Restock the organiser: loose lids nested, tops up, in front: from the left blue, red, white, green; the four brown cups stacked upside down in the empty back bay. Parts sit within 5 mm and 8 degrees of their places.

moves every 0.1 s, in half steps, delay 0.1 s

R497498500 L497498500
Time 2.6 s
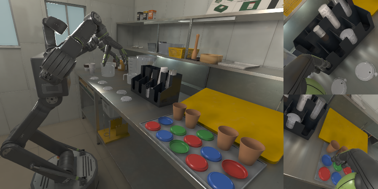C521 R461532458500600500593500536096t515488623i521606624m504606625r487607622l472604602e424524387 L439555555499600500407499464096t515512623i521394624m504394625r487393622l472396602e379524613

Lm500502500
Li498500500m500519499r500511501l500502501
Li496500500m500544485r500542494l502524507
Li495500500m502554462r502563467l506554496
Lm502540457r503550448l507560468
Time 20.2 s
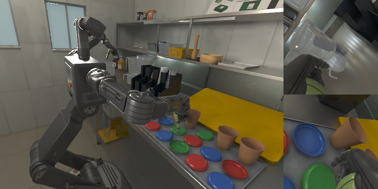C521 R560615439517599496524500597055t515499624i515595625m506543574r490540566l479539560e498553362 L430549619492598515412500452072t515512623i515394624m506457574r490460566l479461560e353546587

R503508502
R502508501
R500508500
R498508499
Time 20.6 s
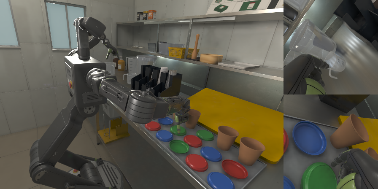C521 R560618439517598496524500597055t515499624i515595625m506543574r490540566l479539560e499553363 L431549619492598515412500452072t515512623i515394624m506457574r490460566l479461560e353546587

R498510499
R500510500
R500508500
R498498499
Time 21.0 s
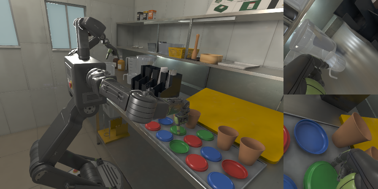C521 R560619439517598496524499597056t515498624i515594625m506543574r490540566l479539560e499553363 L430549619492598515412500452072t515512623i515394624m506457574r490460566l479461560e353546587

hold
Ri500500501
Ri499500501
hold
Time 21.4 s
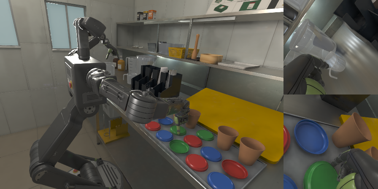C521 R560619439517598496524500597055t515499624i515595625m506543574r490540566l479539560e499553363 L431549619492598515412500452072t515512623i515394624m506457574r490460566l479461560e353546587

Rt500500501
hold
R501500498t500505500i501497499
Rt500503500
R503498500t500497500i500497500
Rt500501500i500497501
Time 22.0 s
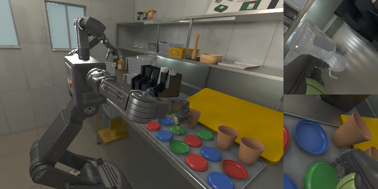C521 R560619439517598496524500597053t515500625i515593625m506543574r490540566l479539560e499553363 L430549619492598515412500452072t515512623i515394624m506457574r490460566l479461560e353546587

Rt500506500i500494501m500500497r500500498l500500498
Rr500500497
Rm500500497l501500497
Ri500494500m500500497r500500497
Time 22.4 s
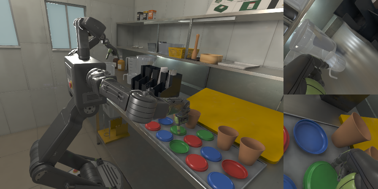C521 R561619439517598496524500597052t515501624i515592626m506543571r490540564l479539557e499553363 L430549619492598515412500452072t515512623i515394624m506457574r490460566l479461560e353546587

Rm500500497r500500497l500500498
Rt500506501m500500497l500500498
hold
R498500499m500501498r499501498l500501498
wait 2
R500498500
R500496500
R500490500
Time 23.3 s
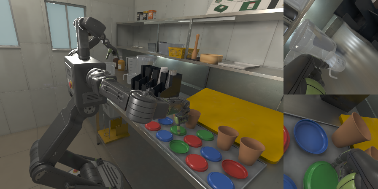C521 R561619439517598496524500597052t515501625i515591625m506544567r490541559l478540554e499553363 L430549619492598515412500452072t515512623i515394624m506457574r490460566l479461560e353546587

R500486500
R497480500
R495472503
R486456512
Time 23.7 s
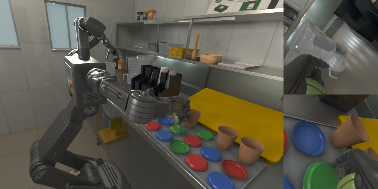C521 R560616439517598496524500597052t515501625i515591625m506544566r490541559l478540554e498552363 L431549619492598515412500452072t515512623i515394624m506457574r490460566l479461560e353546587

R473442524
R456438539
R443440555
R436446567
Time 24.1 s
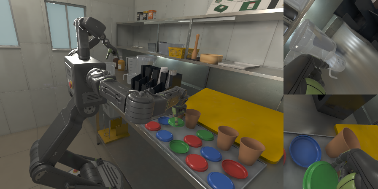C521 R553604446517599496524499597052t515501625i515591625m506544566r490541559l478540554e498552363 L431549619492598515412500452072t515512623i515394624m506457574r490460566l479461560e353546587

R436452574
R438458578
R442460582500500500500
R450460585e553464558
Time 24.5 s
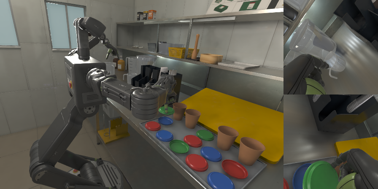C521 R541595460517599496524499597052t515501625i515591625m506544566r490541559l478540554e503549367 L430549619492598515412500452072t515512623i515394624m506457574r490460566l479461560e353546587

R454462589e556456568
R462464592
R469466596
R480466599503500500500
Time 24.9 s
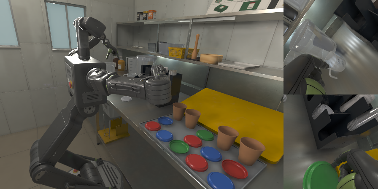C521 R531586483516599496524500597052t515501625i515591625m506544566r490541559l478540554e518539387 L430549619492598515412500452072t515512623i515394624m506457574r490460566l479461560e353545587

R488468601
R497470603e529460608
R504472603
R514474601501500498500
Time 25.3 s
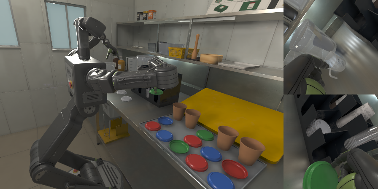C521 R529580505516599497524499597052t515501625i515591625m506544566r490541559l478540554e525531410 L431549619492598515412500452072t515512623i515394624m506457574r490460566l479461560e353546587

R524478598
R532482592
R537486581
R532492559
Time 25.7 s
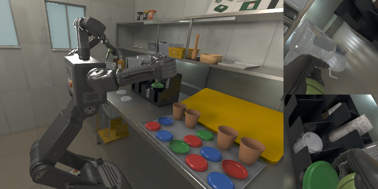C521 R533576524516599496524499597052t515501625i515591625m506544566r490541559l478540554e527529425 L430549620492598515412500452072t515512623i515394624m506457574r490460566l479461560e353546587

R524496537e496498540
R513498513
R504496501
hold
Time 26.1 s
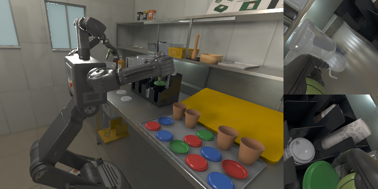C521 R539575534517599497524499597052t515501625i515591625m506544566r490541559l478540554e526529435 L431549620492598515412500452072t515512623i515394624m506457574r490460566l479461560e353546587

hold
hold
hold
R499498494
hold
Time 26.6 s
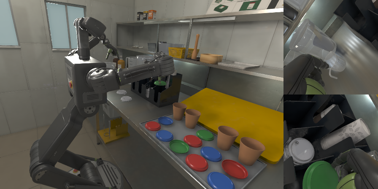C521 R539575534517599497524499597052t515501625i515591625m506544566r490541559l478540554e526529435 L430549620492598515412500452072t515512623i515394624m506457574r490460566l479461560e353546587

R499498494
hold
hold
R504500501
R509504505
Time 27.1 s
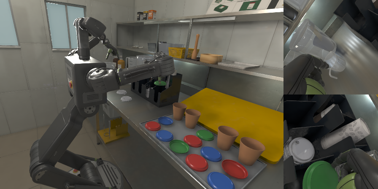C521 R539575534517599497524499597052t515501625i515591625m506544566r490541559l478540554e526529435 L430549619492598515412500452072t515512623i515394624m506457574r490460566l479461560e353546587

R514510511
R516514515497500500500
R513524513
R509534507
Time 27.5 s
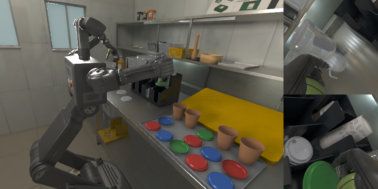C521 R542579537517599496524500597052t515501625i515591625m506544566r490541559l478540554e526532439 L431549620492598515412500452072t515512623i515394624m506457574r490460566l479461560e353546587

R504548501
R500558497
R498570496e505526504
R500582497
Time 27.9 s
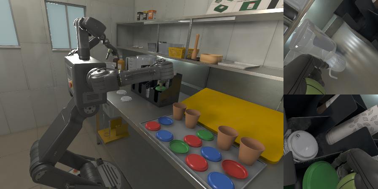C521 R543591538517598496524500597052t515501625i515591625m506544566r490541559l478540554e528537439 L431549619492598515412500452072t515512623i515394624m506457574r490460566l479461560e353546587

R500590497
R498592496
R498576496
R498558496499500502500e500526510
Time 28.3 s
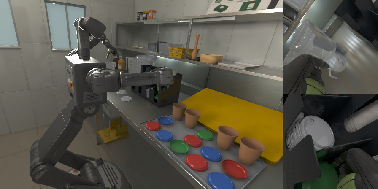C521 R543609537517598495524500597052t515501625i515591625m506544566r490541559l478540554e528545440 L431549620492598515412500452072t515512623i515394624m506457574r490460566l479461560e353546587

R498540499
R498528499t499505500i501494501r500501500
R500520497498500499500
R501510496
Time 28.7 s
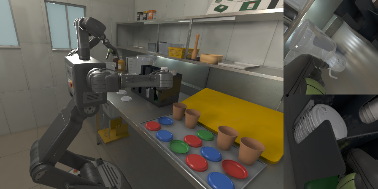C521 R543618538516598494524502597052t514500624i515591626m506544566r490541559l478540554e528550442 L430549620492598515412500452072t515512623i515394624m506457574r490460566l479461560e353546587

R500502497500500500500
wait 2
R500498497t501506500
Rt501505500i500496500
Rt500501500i500499500
